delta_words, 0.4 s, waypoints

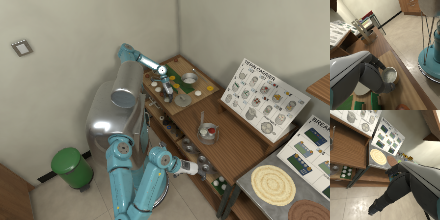R 28 895 389, 0 100 0, 100 0 -5, 96, tips 15 -12 123, 21 106 124, 4 106 125. L -79 1160 1111, -12 99 -9, -61 0 79, 26, tips 15 -18 124, 16 -75 125, 6 -44 70. Base. Camera 1947, -6 75 65, 100 9 0

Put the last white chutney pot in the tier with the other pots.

R right 0t500500500i500500500 L right 33 up 40 near 13 ccw 2 close 15t501486498i501514498m500500496 B500500500
